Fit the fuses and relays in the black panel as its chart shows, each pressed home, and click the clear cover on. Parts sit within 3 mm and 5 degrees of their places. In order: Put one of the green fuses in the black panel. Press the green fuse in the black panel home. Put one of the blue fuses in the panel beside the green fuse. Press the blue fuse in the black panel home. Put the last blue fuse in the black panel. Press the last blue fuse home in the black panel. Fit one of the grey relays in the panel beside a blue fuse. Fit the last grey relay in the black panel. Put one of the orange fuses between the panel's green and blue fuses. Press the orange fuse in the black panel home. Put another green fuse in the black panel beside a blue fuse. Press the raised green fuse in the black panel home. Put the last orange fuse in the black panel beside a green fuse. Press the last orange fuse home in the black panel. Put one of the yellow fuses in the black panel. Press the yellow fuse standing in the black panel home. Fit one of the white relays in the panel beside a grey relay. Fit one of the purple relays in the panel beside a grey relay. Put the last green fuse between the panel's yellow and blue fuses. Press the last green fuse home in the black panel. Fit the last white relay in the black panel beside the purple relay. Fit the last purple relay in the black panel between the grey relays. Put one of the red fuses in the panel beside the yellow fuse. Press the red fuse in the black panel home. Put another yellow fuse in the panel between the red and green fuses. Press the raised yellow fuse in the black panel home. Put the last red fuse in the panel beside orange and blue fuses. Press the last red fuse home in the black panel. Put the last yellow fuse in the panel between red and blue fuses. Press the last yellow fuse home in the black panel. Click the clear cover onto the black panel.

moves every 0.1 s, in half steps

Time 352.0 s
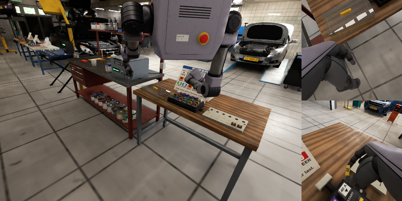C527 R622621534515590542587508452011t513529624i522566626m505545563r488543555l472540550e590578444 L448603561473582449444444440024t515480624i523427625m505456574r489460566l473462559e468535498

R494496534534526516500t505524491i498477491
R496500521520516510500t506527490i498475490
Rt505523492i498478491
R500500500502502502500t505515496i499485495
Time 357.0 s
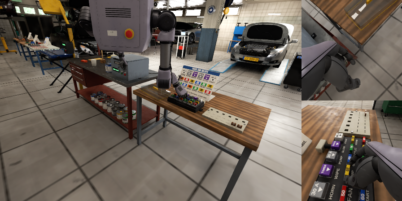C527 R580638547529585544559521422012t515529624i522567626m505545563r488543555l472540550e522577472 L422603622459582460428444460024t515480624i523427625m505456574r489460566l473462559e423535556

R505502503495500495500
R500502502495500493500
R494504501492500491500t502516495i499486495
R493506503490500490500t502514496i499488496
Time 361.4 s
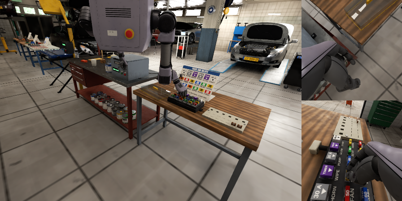C527 R580637549528593522550506413000t515539624i521555625m505543574r489540566l473538559e525575486 L422603622459582460428444460024t515480624i523427625m505456574r489460566l473462559e423535556

Rt499495501
Ri501504501
Rt498493502
Ri500505501
Rt498492502 Lt500503501i500495501m500500504r500500501
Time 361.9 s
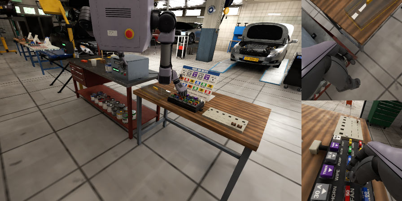C527 R581637549528593523550506413000t516540623i521556625m505543574r489540566l473538559e525575486 L422603622459582460428444460024t515480624i523427625m505456574r489460566l473462559e423535556

Ri500504501 Lt500513502i501484502m500495523r500501513l501502505
Rt498491502 Lt500523501i502478501m500472544r500492537l500500526
Rt498490503i500505502 Lt501526498i502474498m500449543r497456552l496475546
Lt501519497m500449525r495440540l489444540
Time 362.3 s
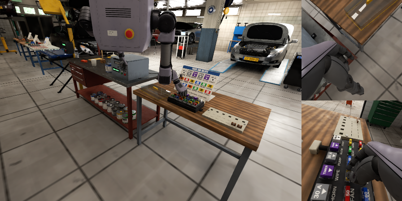C527 R581637548528593523550506413000t515539623i521556625m505543574r489540566l473538559e525575486 L422603622459582460428444460070t515502625i525403627m505431618r489450606l473461589e423535556

Rt498489503 Lm500465507r496450516l488442517
Lm500483501r498473500
Rt498489502 Lr499488498l497488495
Ll498492496
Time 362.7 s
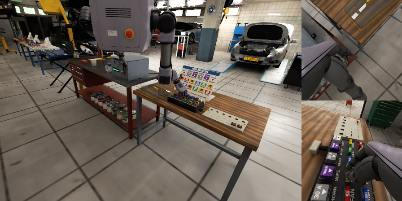C527 R581637548528593523550506413000t516538624i521557626m505543574r489540566l473538559e525575486 L422603622459582460428444460096t515512623i526395625m505395626r484397622l462404606e423535556

R495516497498502502500t497487502i500505501 L493500497500498500500t500499501i500502501m500501500r500501500l500502501
R493514497t497484502i501510501 L474506491503492495500t500495502i500505501m500505500r501507500l501505502
R489510496496500503500t497479501i501515500 L445514480506484489500t500492502i499508501m500509500r501510500l502510504
R489496496496500503500t498476500i502518499 L412522468510474486500t500490501i499509500m500510500r501510500l502509503
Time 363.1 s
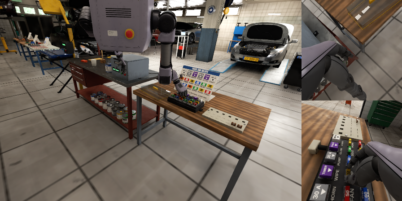C527 R580638548527594521549506413014t514525626i522565626m505543574r489540566l473538559e525575487 L417604620465584460428448454092t515507625i525401626m505399626r485402622l462408608e418543552

R494470499498498502500t500489499i501513499 L392526459513468483500t500490500i499510500m500511500r501510500l502508502
R487458498500484512500t501493499i501505500 L388528456515466485500t500491500i499510500m500511500r501511500l502508501
R474458491500466522500t501503499i500499500 L387528454516466487500t500491500i499510500m500511500r501511500l502509500
R465450486499448529500t501505500 L387530452519466490500t500490500i499510500m500511500r501511500l502509499
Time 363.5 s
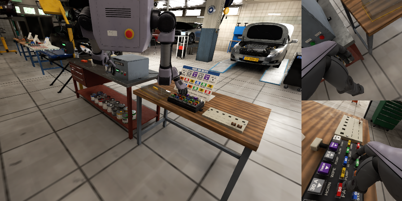C527 R576630547515596524559510420029t514515624i523575625m505543574r489540566l473538559e524576481 L394610611484592463437462432067t515495625i524414626m505413626r486415622l465420610e394559535

R457444486502436532500i500498500 L387530454519470492500t500491500i499510500m500511500r501510500l502509499
R455442488504430530500t500503500 L392530456519472494500t500491500i499511500m500511500r501511500l501503500
R455440490505426524500 L389530454522474496500t500491500i499505500m500506500r500505500l501504500
R455442488508424519500t500501500 L389530454522478498500t500490500i500505500m500506500r500504500
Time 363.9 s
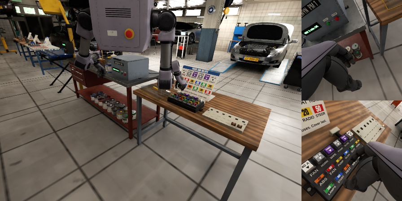C527 R565617544481595524587528459024t515519624i523573625m505543574r489540566l473538559e524578467 L370617602495597475453476415043t516484625i523426626m505426626r487428622l467427609e369562514

R453444491509422515500 L387530454522480498500t500497499i500505499m500503499r500502500
R456446492510422508500 L389530454520482498500t501484496i499513497m500508498
R454446493513422504500 L389530454520484498500t499498500i500502500m500501500
R453446491514422499500 L389530454518488499500t500492499i500502500m500502500
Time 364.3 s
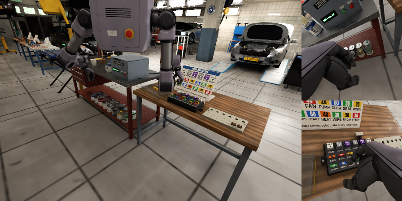C527 R554604542463592514592535517023t515520624i523573625m505543574r489540566l473538559e524577456 L346623592498599490464490407023t516472623i522435624m505432624r487430622l467430609e350553498

R455450490516428497500 L394530457516490499500t499505501i500495501m500498500
R466460494513442495500 L414524468514492499500m500499500
R475470497509458496500 L438518473508494498500
R487486498506480499500 L469508488504498499500
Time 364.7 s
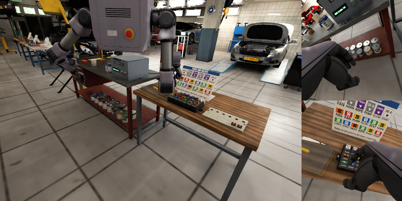C527 R546595540461592506576528558023t515520624i523573625m505543574r489540566l473538559e525576450 L328628585500600499470500405030t515476624i523430625m505431625r487430622l467430609e342545493

R496496501502494500500 L489502496
hold
hold
hold
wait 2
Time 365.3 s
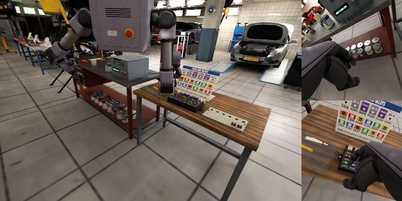C527 R546595540461592506575528560023t515520624i523573625m505543574r489540566l473538559e525576450 L326629584500600500470500405031t515476624i523430625m505431625r487430622l467430609e341545493

L502502500
hold
hold
hold
B500499500
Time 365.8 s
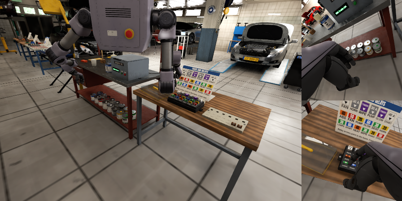C527 R546595540461592506575528560023t515520624i523573625m505543574r489540566l473538559e525576450 L327629584500600500470500405031t515476624i523430625m505431625r487430622l467430609e342545493

B500495496
B501487489
B501477481
B502468474
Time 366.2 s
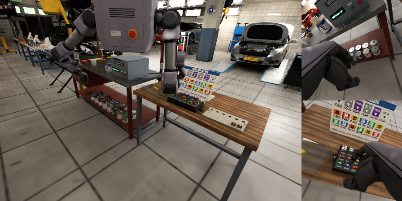C527 R556595536462592507577528557023t515520624i523573625m505543574r489540566l473538559e529576447 L339629589500600500466500406031t515476624i523430625m505431625r487430622l467430609e348545496

B502460468
B502453461
B502447456
B502441451
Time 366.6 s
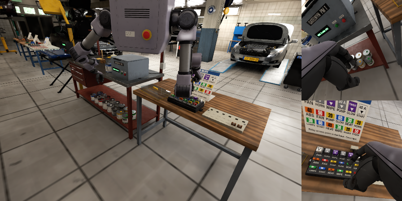C527 R586595520463592512584528547023t515520624i523573625m505543574r489540566l473538559e547576437 L377629600500600500455500411031t515476624i523430625m505431625r487430622l467430609e373545506

B502438449
R500500498 B502435446
B502432444
B502432444
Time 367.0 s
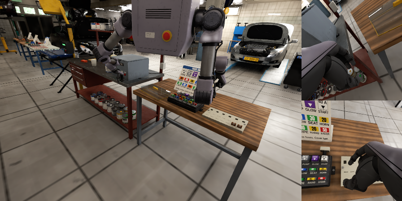C527 R622595494465592518590528533023t515520624i523573625m505543574r489540566l473538559e570576418 L430629608500600500440500420031t515476624i523430625m505431625r487430622l467430609e409545515

B502432444
B502436447
B502439449
B502444453
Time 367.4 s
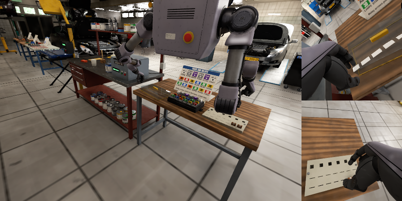C527 R653595463469592523594528518023t515520624i523573625m505543574r489540566l473538559e589576396 L481629606500600500428500430031t515476624i523430625m505431625r487430622l467430609e446545519

B502449458
B502457465
B502466471
B501474478
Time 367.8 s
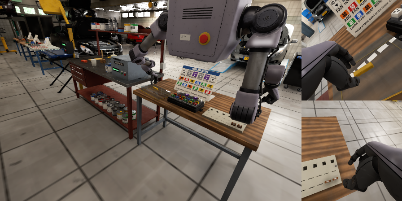C527 R669595441471592527596528508023t515520624i523573625m505543574r489540566l473538559e600576379 L514629601500600500421500438031t515476624i523430625m505431625r487430622l467430609e472545517

L498498502 B501483485
B501491493
hold
hold
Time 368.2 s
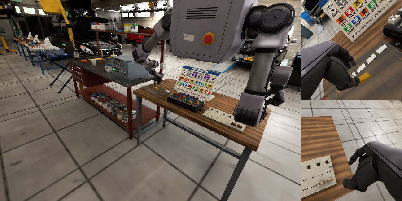C527 R672595437472592527596528506023t515520624i523573625m505543574r489540566l473538559e603576375 L519629600500600500420500440031t515476624i523430625m505431625r487430622l467430609e478545517

hold
hold
hold
hold
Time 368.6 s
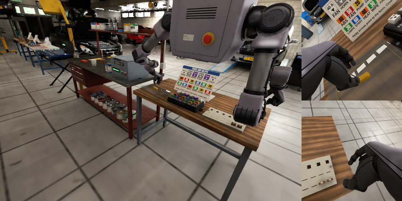C527 R672595437472592527596528506023t515520624i523573625m505543574r489540566l473538559e603576376 L519629600500600500420500440031t515476624i523430625m505431625r487430622l467430609e478545517

L494520499500498500500
L485538499500496500500
L489546498
L496544499
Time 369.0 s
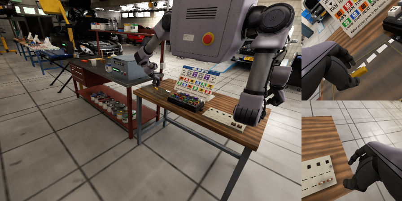C527 R672595437472592527596528506023t515520624i523573625m505543574r489540566l473538559e603576376 L517637600500600500421500438031t515476624i523430625m505431625r487430622l467430609e482549517

L500534500
L500524500
L500512500
hold
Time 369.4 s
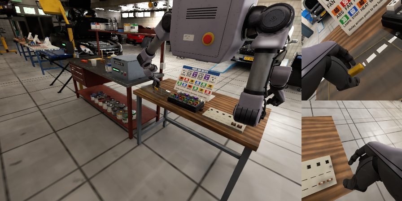C527 R672595437472592527596528506023t515520624i523573625m505543574r489540566l473538559e603576376 L517641600500600500421500438031t515476624i523430625m505431625r487430622l467430609e487552517

L500500500
hold
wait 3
L498500502
hold
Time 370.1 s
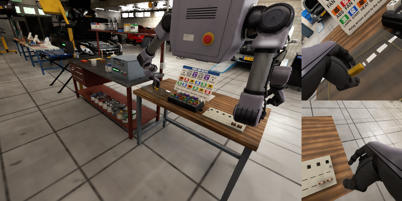C527 R672595437472592527596528506023t515520624i523573625m505543574r489540566l473538559e603576376 L517641600500600500421500438031t515476624i523430625m505431625r487430622l467430609e488552517

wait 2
Lt500499500i500501500m500501500r500502500l500502500
Lt500496500i500504500m500504500r500505500l501505500
Lr500505500
Lt500497500i500504500m500504500r500505500l501504500
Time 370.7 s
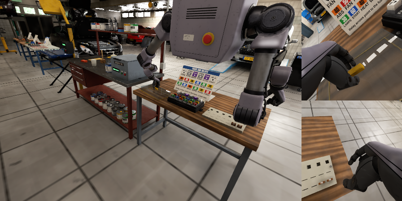C527 R672595437472592527596528506023t515520624i523573625m505543574r489540566l473538559e603576376 L517641600500600500421500438025t515473624i522433625m505434625r488434622l468434609e488552517

Lt500497500i500504500m500504500r500505500l501504500
Li500504500m500504500r500505500l501504500
Lt500497500i500504500m500504500r500505500l501504500
Lt500497500i500504500m500504500r500505500l501504500
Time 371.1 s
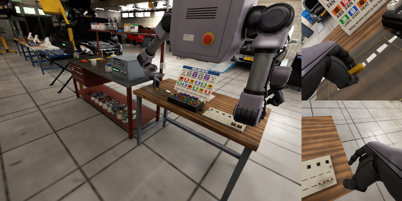C527 R672595437472592527596528506023t515520624i523573625m505543574r489540566l473538559e603576376 L517641600500600500421500438017t515470624i522438625m505438625r488440622l469438609e488552517

Lt500497500i500504500m500504500r500505500l501504500
Lt500496500i500504500m500505500r500501500l501504500
Lt500499500i500505500m500505500l501504500
Li500501500m500501500r500502499l501504500
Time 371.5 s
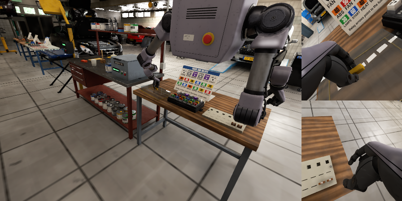C527 R672595437472592527596528506023t515520624i523573625m505543574r489540566l473538559e603576376 L517641600500600500421500438011t515469624i521442626m505442626r488442622l470443609e488552518

Lt502485495i499507497m500504498r500503499
Lt504469487i499514493m500507495r500505498
Lt505460479i498520490m500511494r500506498
L500498500t505462481
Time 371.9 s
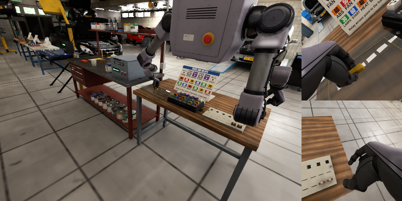C527 R672595437472592527596528506023t515520624i523573625m505543574r489540566l473538559e603576376 L517641600500600500421500438008t515466623i521443625m505443625r488443622l471446609e488552517

L500496500i498520491m500512495r501507497
L500488500t506463481
L500478502m500512494
L499462504i498521490
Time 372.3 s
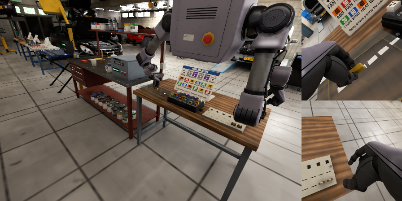C527 R672595437472592527596528506023t515520624i523573625m505543574r489540566l473538559e603576376 L517639600500600500421500438008t515465624i521442625m505443625r488443622l471446609e485551517

L500444502
L509426494
L521420484
L548434462498498500500
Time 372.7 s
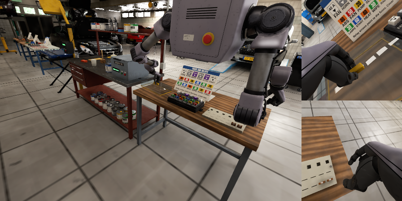C527 R672595437472592527596528506023t515520624i523573625m505543574r489540566l473538559e603576375 L519624598500600501421500438008t515465624i521442625m505443625r488444621l471446609e473541516

L571456444498496500500
L587466432500494498500
L590468430500494498500
L589472432500494498500
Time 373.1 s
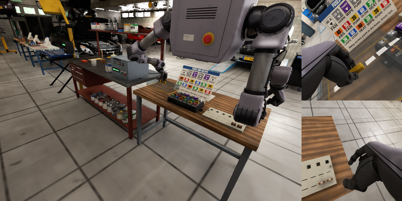C527 R672595437472592527596528506023t515520624i523573625m505543574r489540566l473538559e603576376 L536616584499600500424499435008t515465624i521442625m505443625r488444621l471446609e469541510

L591472432500494498500t504464481i498522490r500505498
L591476432500494500500
L591478432500496500500
L590480430500496500500
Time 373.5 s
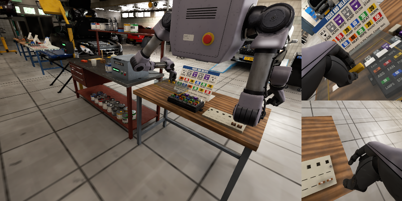C527 R672595437472592527596527506023t515520624i523573625m505543574r489540566l473538559e603576376 L556611569500600500427500432008t515465623i521442625m505443625r488444621l471446609e479558497

L588482430500496500500
L590484430500496500500
L594488429500494500500
L591502432
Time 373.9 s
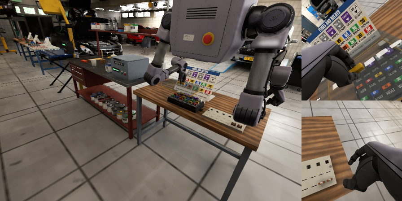C527 R672595437472592527596527506023t515520624i523573625m505543574r489540566l473538559e602576376 L576608554500600501430500429008t515465623i521442625m505443625r488444621l471446609e507575476

L583514435498496500500
L549534460
L516546489
L498534502
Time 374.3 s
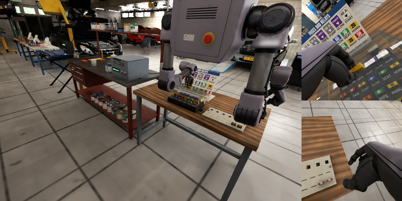C527 R672595437472592527596527506023t515520624i523573625m505543574r489540566l473538559e603576376 L587614544499600500431499428008t515465623i521442625m505443625r488444621l471446609e525577462

hold
hold
hold
hold
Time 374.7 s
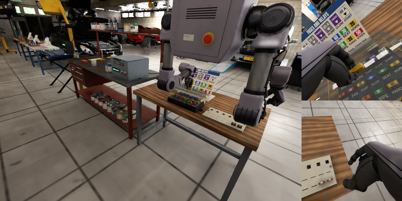C527 R672595437472592527596528506023t515520624i523573625m505543574r489540566l473538559e603576376 L587616545500600500431500428008t515465623i521442625m505443625r488444621l471446609e525577462

hold
L498514500501508496500
L498530500503514493500
L498548500503510495500
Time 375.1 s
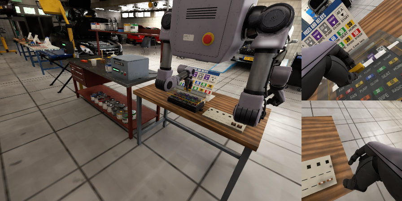C527 R672595437472592527596528506023t515520624i523573625m505543574r489540566l473538559e603576376 L587620545502600501427503432008t515465623i521442625m505443625r488444621l471446609e521577463

L500554500
L500546500
L500530500
L500520502
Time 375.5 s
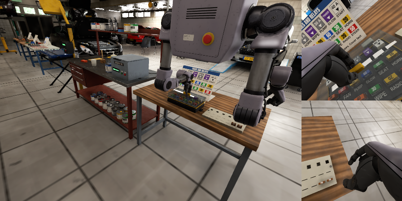C527 R672595437472592527596528506023t515520624i523573625m505543574r489540566l473538559e603576376 L587630545503600501426503433008t515465623i521442625m505443625r488444621l471446609e520577463

L502514500
L500506500
hold
hold
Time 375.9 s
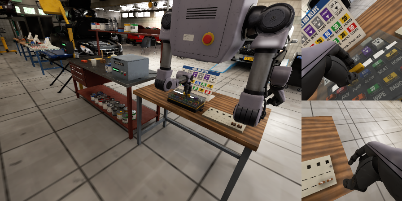C527 R672595437472592527596528506023t515520624i523573625m505543574r489540566l473538559e603576376 L587631545503600502426503433008t515465623i521442625m505443625r488444621l471446609e520577463

L500504500
L500512500
L500514500
L500518500
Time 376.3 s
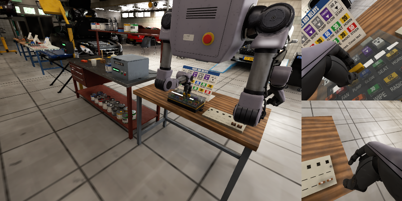C527 R672595437472592527596528506023t515520624i523573625m505543574r489540566l473538559e603576376 L587632545503600502426504432007t515465623i521443625m505443625r488444621l471446609e521577463

L500520498
L500516498t505463480i498521490m500510495
L500510498
L500502498
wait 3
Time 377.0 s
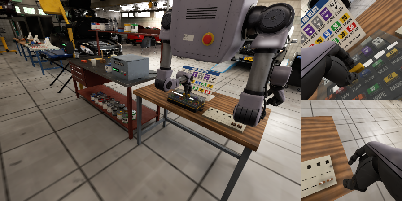C527 R672595437472592527596528506023t515520624i523573625m505543574r489540566l473538559e603576376 L587632545503600502426503432008t515465623i521443625m505443625r488444621l471446609e521577463

Lt502480493i499511496m500506498r500502499
L500502500t500501500i500501500m500501500r500501500
L500500500i500499500m500499500r500499500l500499500
L500498498
L500490498t500499499i500499499m500499499r500499500l500498500
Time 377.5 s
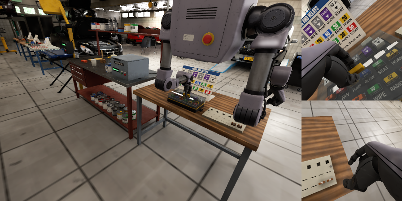C527 R672595437472592527596528506023t515520624i523573625m505543574r489540566l473538559e603576376 L587632545503600502426503432012t515468624i522440626m505441626r488442622l470445609e521577463

L500480500t500500499i500499500m500499500r500499500l500498500
L500460500t500504500i500496500m500495500r500495500l499495500
L497442496t500508501i501492500m500491500r499490500l498489500
L487430486t500510501i501490500m500489500r499488500l498489500
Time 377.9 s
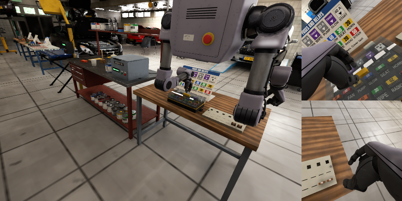C527 R672595437472592527596528506023t515520624i523573625m505543574r489540566l473538559e603576376 L587621544503600502426504432024t515473624i522434625m505434625r488435622l469437609e520577463

L475420474t500510501i501489500m500489500r499489500l497487500
L467420468t500510500i501489500m500489500r499489500l497488500
L467418466t500511500i501489500m500489500r499489500l497486500
L469418467t500510500i501490500m500490500r499489500l498489500
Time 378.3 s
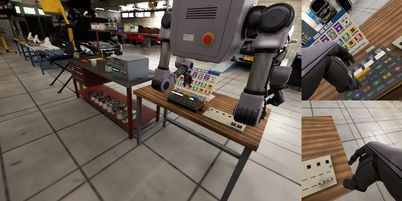C527 R672595437472592527596528506023t515520624i523573625m505543574r489540566l473538559e603576375 L580603537503600502426504432051t515486624i523420625m505420625r486421622l465420609e516576458

L472424469l498493500
L482452481
hold
L500500500
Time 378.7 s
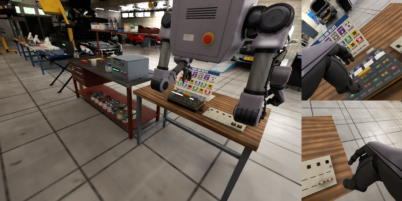C527 R672595437472592527596528506023t515520624i523573625m505543574r489540566l473538559e603576375 L577595534503600502426504432060t515491624i524416625m505416625r486415622l464416609e514576456

hold
hold
hold
hold
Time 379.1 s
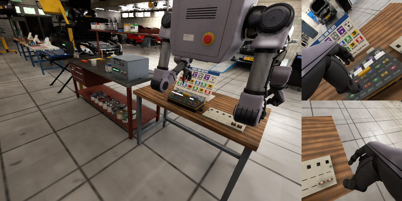C527 R672595437472592527596528506023t515520624i523573625m505543574r489540566l473538559e603576376 L577595534503600502426503432060t515491624i524416625m505416625r486415622l464416609e514576456

hold
hold
hold
hold
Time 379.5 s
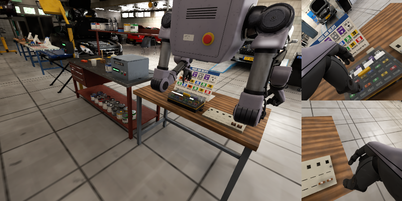C527 R672595437472592527596528506023t515520624i523573625m505543574r489540566l473538559e603576376 L577595534503600502426503432060t515491624i524416625m505416625r486415622l464416609e514576456

done
